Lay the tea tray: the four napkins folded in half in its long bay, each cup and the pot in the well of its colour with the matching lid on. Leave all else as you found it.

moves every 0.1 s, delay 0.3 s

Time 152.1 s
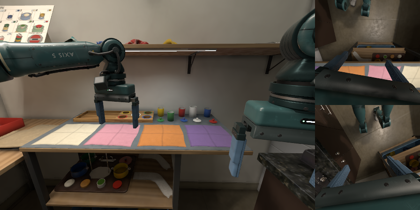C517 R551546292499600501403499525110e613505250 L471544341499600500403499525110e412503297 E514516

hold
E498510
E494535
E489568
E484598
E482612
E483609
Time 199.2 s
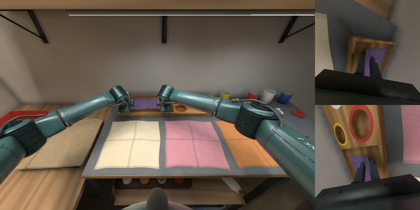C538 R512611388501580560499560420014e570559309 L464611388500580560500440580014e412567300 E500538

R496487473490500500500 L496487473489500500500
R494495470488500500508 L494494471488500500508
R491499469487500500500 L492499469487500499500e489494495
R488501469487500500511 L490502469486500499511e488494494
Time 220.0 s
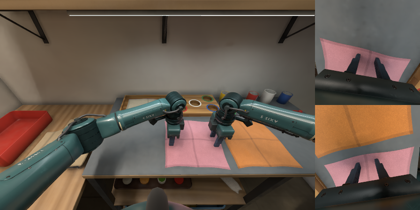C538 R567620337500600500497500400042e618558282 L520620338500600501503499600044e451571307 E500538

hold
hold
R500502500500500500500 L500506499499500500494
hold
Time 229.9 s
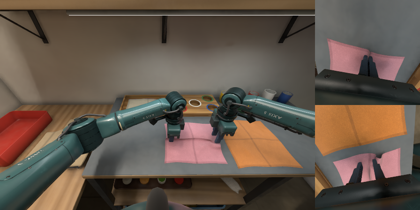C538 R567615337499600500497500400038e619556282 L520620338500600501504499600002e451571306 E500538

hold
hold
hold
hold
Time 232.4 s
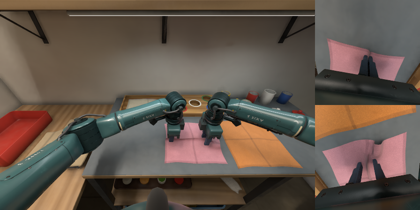C538 R557620338500600501497501400031e613560287 L520620338500600501504499600002e451571307 E500538

R499503499500500500497
hold
hold
R500503500499499500497
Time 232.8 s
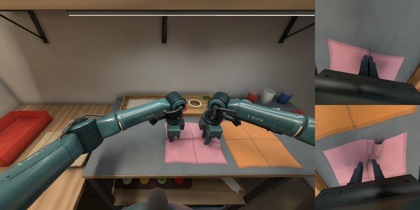C538 R557620338500600501497501400025e613560287 L520620338500600501504499600002e451571307 E500538

hold
hold
R500503499500500500495
hold
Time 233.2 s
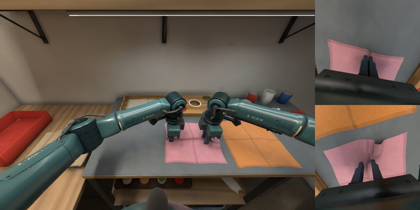C538 R557620338500600501497501400022e613560288 L520620338500600501504499600002e451571307 E500538

hold
hold
R500503499499500499494
hold
hold
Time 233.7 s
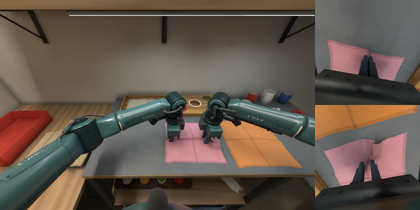C538 R557620338500600501497501400017e613560287 L520620338500600501504499600002e451571306 E500538

hold
R500503500500500500496
hold
hold
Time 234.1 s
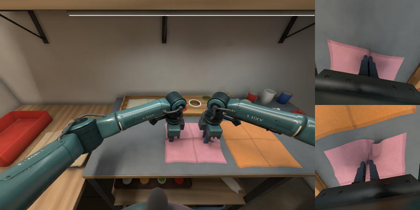C538 R557620338501600501497501400012e613560288 L520620338500600501504499600002e451571307 E500538

R500503500499500500495
hold
hold
hold
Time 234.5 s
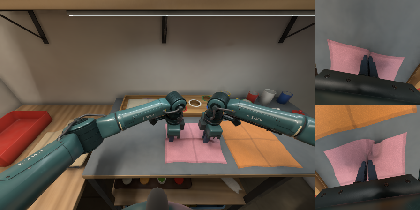C538 R556620338500600501497501400002e613560288 L520620338500600501504499600002e451571306 E500538

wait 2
R500497499500500500500 L499496500
R500490499501500500500 L499489501501499500500
R499479501502499500500 L500479502502499500500
R499473502503499500500 L499473502503499500500
R499471503503499500500 L499472503503499500500
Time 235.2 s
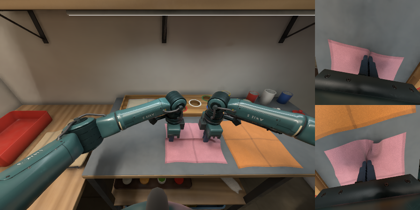C538 R556618338500600501497501400002e613560287 L520617337500600501503499600002e450570307 E500538

R498471504503499500500 L498472505503499500500
R497472505504499500500e500487503 L497472506504499500500
R496472506506499500500e501486502 L496472507505499500500
R494473508507500500500 L494473508507500500500
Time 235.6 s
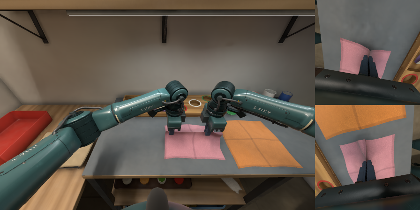C538 R556606339500600506499506400002e614555288 L519605339500600506502494600002e450565309 E500538

R491474510508500500500 L491474511508500500500
R486477512508500500500 L486478513508499500500
R481481513508500500500 L482482514508500500500
R478485514508500500500 L478484514508500500500
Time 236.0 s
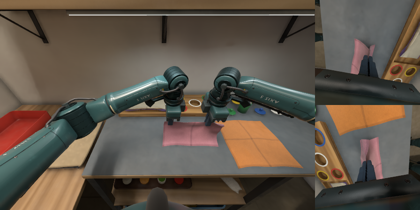C538 R553594342500599516500516401002e613550289 L516593343500599516501484599002e447559310 E500538

R477488514508500500500 L476487513507500500500
R475490514507500500500 L475490514507500501500
R475491514507500500500 L475491514507500501500
R475492514507500500500 L474493513507500500500
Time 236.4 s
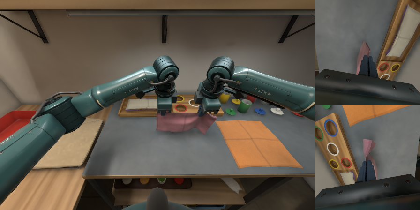C538 R544586348500596528500528404002e608547295 L507586349500596527501473596002e438555311 E500538

R474494514507500500500 L474494513507500500500
R474495514507500500500 L474495514506500500500
R475496514507500500500 L474496513506500500500
R479498512506500500500 L478498511506500500500
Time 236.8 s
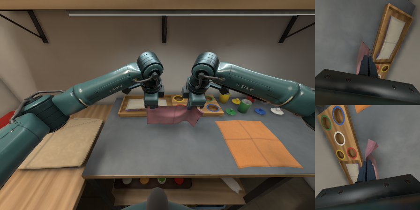C538 R532583354501593537499537407002e599546301 L496582355500593537501463593002e428554309 E500538

R483499509504500500500 L483499508504500500500
R488499507503500500500 L488499507503499501500
R492499505502500500500e493497503 L491499505
R496500502e498496501 L495500502501500500500
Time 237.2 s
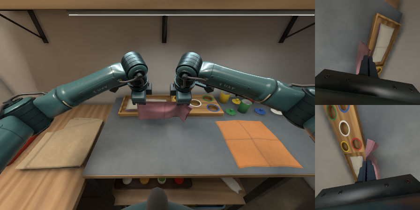C538 R523582360501589545499545411002e591546305 L486581360501589545501455589002e419555307 E500538

hold
hold
hold
hold
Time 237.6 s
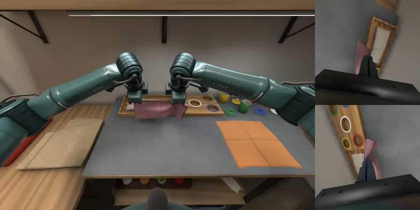C538 R521582361501589546499546411002e589545306 L484581361500589546500454589002e418554306 E500538

L500500500
hold
hold
hold
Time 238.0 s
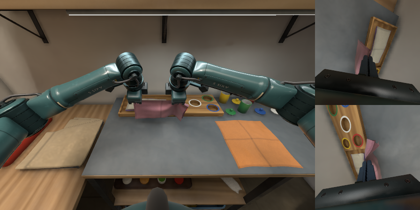C538 R521581361501589546499546411002e589545306 L484581361500589546500454589002e417555306 E500538

hold
R496499506503500500500 L496500506502500500500
R492499513505500500500 L492500513504500500500
R488499520506500500500 L487500520506500500500
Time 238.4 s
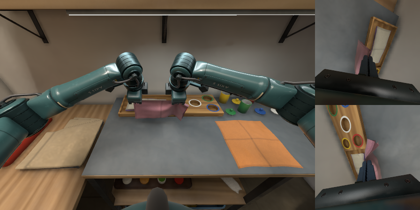C538 R521581361501589546499546411002e589545306 L484581361500589546500454589002e417555306 E500538

R485499526508500500500 L484499525508500500500
R484499529508499500500 L483499528509500501500
R485499529508499500500 L484499529509500501500
R488499530509500500500 L486500529508500500500
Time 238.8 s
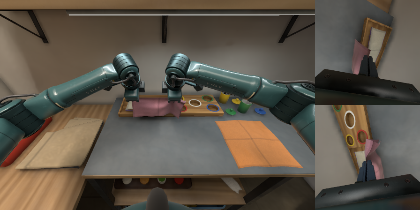C538 R516581369501584554499554416002e583545308 L479581370500584554500446584002e415555305 E500538

R489499530509500500500 L487500529508500500500
R490499531508500500500 L489500530508500500500
R492500532508500500500 L490500531508500501500
R495501532507500500500 L492501531508500501500
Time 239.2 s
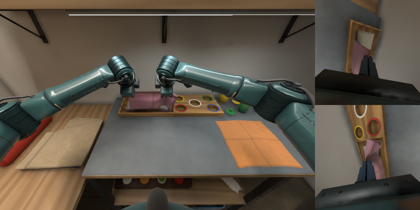C538 R510580382500577564500564423002e575546310 L473580383500577564500436577002e413556304 E500538

R497502531507500500500 L495502531507500500500
R497504531507500500500 L495504531506500500500
R498506531507500500500 L495506531506500501500
R499507531506500500500 L496508530506499500500
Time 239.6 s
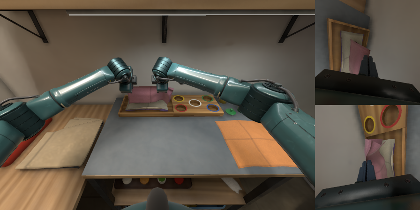C538 R506581396500570572500572430002e566547311 L470581397501570572501428570002e416557305 E500538

R499507530506501500500 L497508529506499500500
R500507526505501500500 L497507525505500500500
R501507520503500500500 L498506519504500501500
R502505515502500500500 L498505514
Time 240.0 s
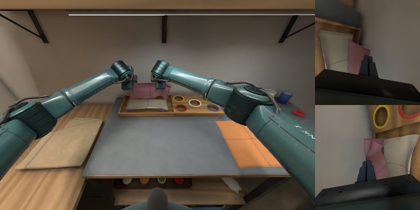C538 R505583410500563578500578437002e556549311 L469583410501563577500423563002e423558307 E500538

R502503510502501500500 L499504510502499500500
R502501505
R502500502
R502500501 L499500500
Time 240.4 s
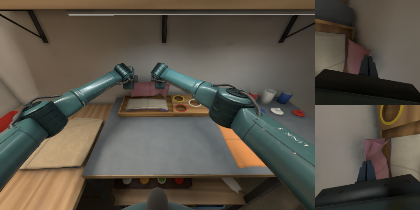C538 R505586417499560580499580440002e547550310 L469586417501560580501420560002e428558309 E500538

hold
R502500500500500499500
hold
hold
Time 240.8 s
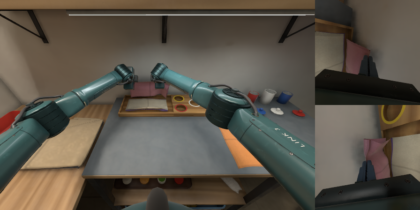C538 R504586417500560580499580440002e546550310 L469586417500560580500420560002e429558309 E500538

hold
R502503498 L499502497499500500500
R502505495 L498505494e493499499
R501508493499501500500 L497508492
R500511490498501500500 L495510490498499500500
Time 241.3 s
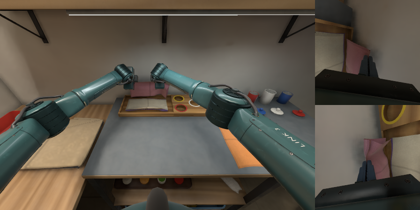C538 R504586417500560580500580440002e547550310 L469586417501560580500420560002e428558309 E500538

R500513489498501500500 L495512488
R501513489498501500500 L495512488498500501500
R501512489498500500500 L495512488498500501500
R501512489497501499500 L495512488497499500500
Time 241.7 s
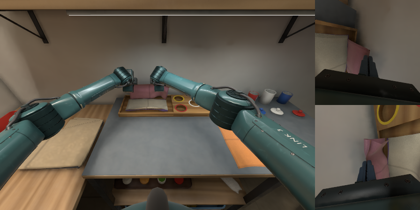C538 R504589413500561579500579439002e551553310 L468589413501561579500421561002e424560307 E500538

R501513490497501499500 L495513489497499500500
R501513490497501500500 L495513489497499500500
R501513489497501500500 L495513489496499500500
R501513489497501499500 L495513489496499500500
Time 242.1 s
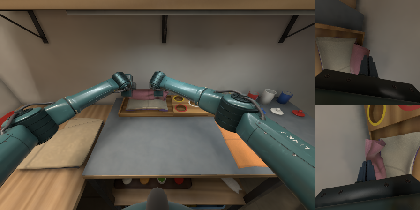C538 R502595408500564577500577436002e554555310 L466594408501564577501423564002e420563305 E500538

R501514489496501499500e503502500 L496513489497499501500
R502513489496501500500e504502501 L496513488497499501500
R502512489496501500500e505503500 L496512487496499500500
R502513488496501499500 L497512487496499500500
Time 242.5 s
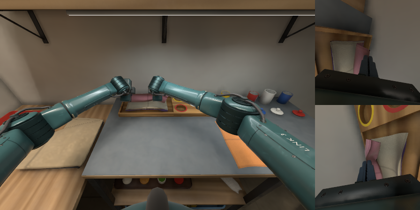C538 R501599404500566575500575434002e555557310 L465599404501567574501426567002e418564304 E500538

R503513488496501499500 L497512488496499500500
R503512488496501500500 L497512488496499500500
R503512488496501500500 L497512487495500501500
R503512488496501499500 L497512487495499501500
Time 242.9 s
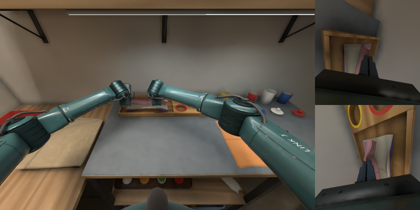C538 R501605398500571571500571429002e557558310 L465605398501571571501429571002e415567302 E500538

R503510489496501499500 L497510488496499500500
R503508491 L497507490497499500500
R503506494498501499500 L497505493
R504505496498501499500 L498505495498499501500
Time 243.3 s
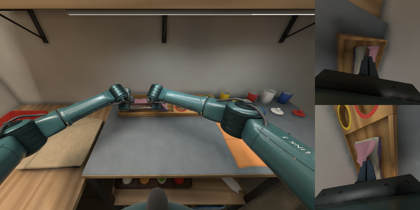C538 R500610393500575567500567425002e559560309 L464610393500575566501434575002e413568300 E500538

hold
hold
hold
R503501500500501499512 L498501499499500500512
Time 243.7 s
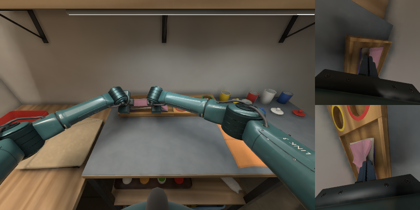C538 R500612390500576565500565424002e560561309 L464612391500577564501436577002e412569300 E500538

hold
R501500499499500500500
L501499500
hold
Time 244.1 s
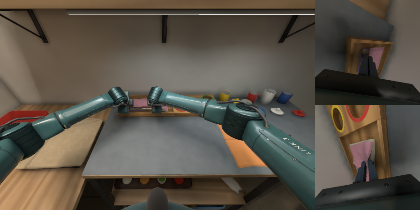C538 R501612391501576565500565424014e560561309 L463612390500577564501436577011e412569299 E500538

hold
hold
R498495495 L501496495
R497490489 L501490490
R499483483499500500500 L502483483499499500500e489491497
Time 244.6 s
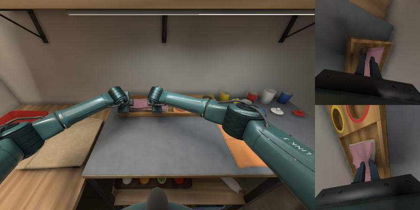C538 R501612390501577564500564423014e560561309 L464612390500577564501436577014e412569300 E500538

R501479478497500500500 L504480478497499500500
R503479475493500500500 L505479476493500500500
R506481474489500500500 L506481475489500500500
R510487472486500500500 L510487472486500500500
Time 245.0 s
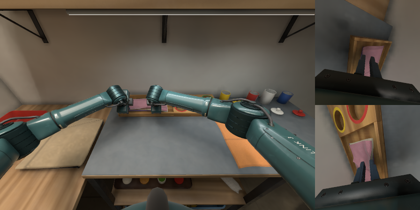C538 R501606385501577563500563423014e565558310 L464606385500578563500437578014e408566299 E500538

R514494469485500500503 L514494470485500499503
R518499470486501501500 L517499470486500499500
R521501472487501500505 L519501472487500500503
R523503473488500500500e523499495 L521502474489500500500
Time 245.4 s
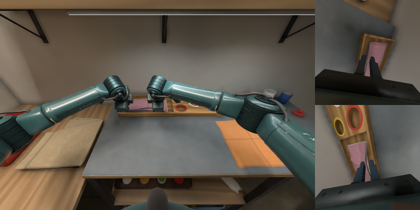C538 R504600372501587549500549413014e572555310 L467600373500587549501451587014e408562300 E500538

R525503475489500500508e524498494 L522502476490500500504
R527502477490500500500 L522502478490500500500
R527503479490500500504 L522502480491500500503
R528504481491500500500 L523503482492500500500
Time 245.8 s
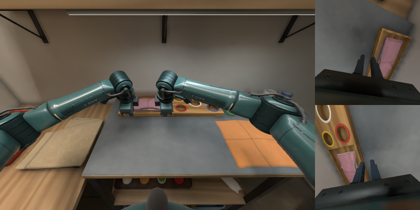C538 R513600360500594533500533406022e582554307 L476600360500595533500467595022e414562303 E500538

R529503482492500500504 L524503483492500499504
R530503483493501500500 L524503484493500499500
R530503485493501500504 L524503486494500500504
R530504486493500500500 L524504487494500500500
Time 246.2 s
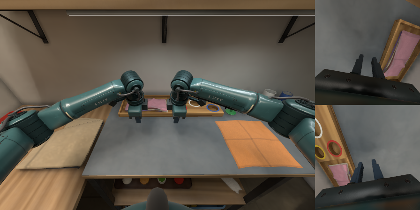C538 R526601351500598520500520402030e593555303 L486601351500598520501480598029e421563305 E500538

R531505487494500500504 L525504488495500500504
R531504488495500500500 L525505489495500500500
R531504489496500500504 L525505490495500500505
R532505491496500500500 L525505492496500500500
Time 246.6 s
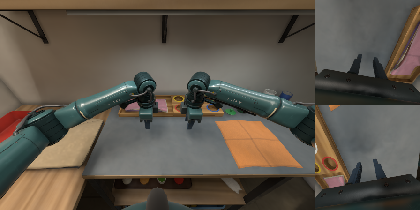C538 R539603344500599510499510401038e603556296 L496603345500599510501490599037e430565308 E500538

R531505492496500500503 L524504493497500500500
R526504493497500500500 L521504494497500499500
R520504495497500500500 L516504495498500499504
R515503497 L512503497
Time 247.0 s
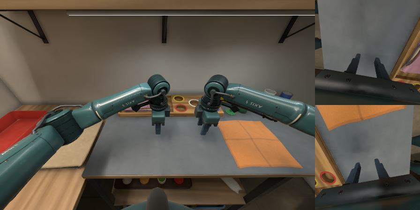C538 R553605340500600504499504400045e613556289 L507605341500600503501497600042e441565309 E500538

R511502498 L508502499
R506501499 L504501499
hold
L500500500499500500500
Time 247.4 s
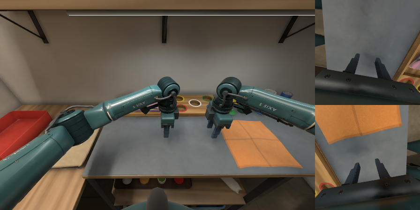C538 R561606338500600501499501400045e616556285 L514606339500600501500499600046e445566309 E500538

hold
hold
hold
B500498500
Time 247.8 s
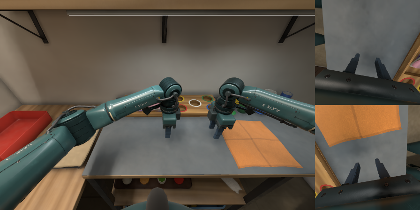C538 R563607338500600501499501400045e617556285 L515607339500600500501500600046e446566309 E500538

B500494500
B500490500
B500486500
B500482500
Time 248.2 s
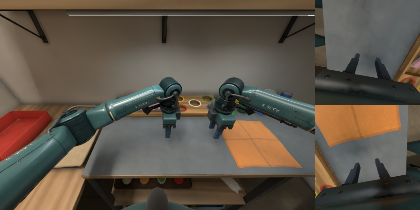C538 R563607338500600501499501400045e617556285 L515606339500600500501500600046e446566309 E500538

B500478500
B499475500
B499472500
B500469500
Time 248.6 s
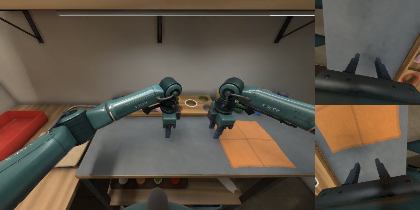C538 R563607338500600501499501400045e617556285 L515606339500600500501500600046e446566309 E500538

B500467499
B500466499
B499465500
B499463500
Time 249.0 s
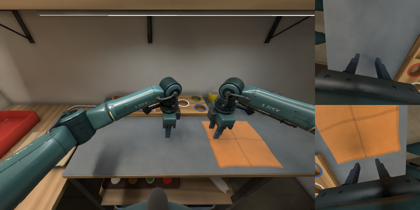C538 R563607338500600501499501400045e617556284 L515606339500600500501500600046e446566309 E500538

B500462500
B500463500
B500464500
B499465500
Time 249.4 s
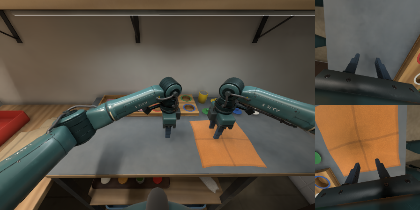C538 R563607338500600501499501400045e615556285 L515606339500600500501500600046e444566309 E500538

B499466500
B500467500
B500469499
B500473499
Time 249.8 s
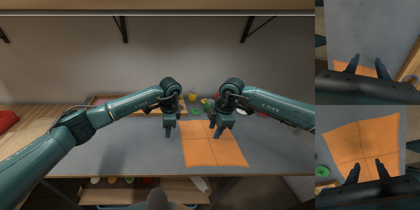C538 R562607338500600501499501400045e616556285 L515606339500600500501500600046e446566309 E500538

B500476500
B500479500
B499483500
B499487500
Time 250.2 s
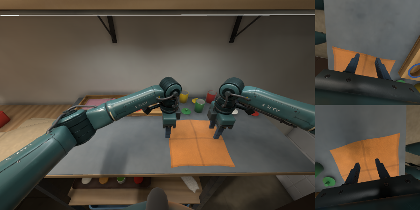C538 R562607338500600501499501400045e617556285 L515606339500600500501500600046e446566309 E500538

B500491500
B500494500
hold
hold
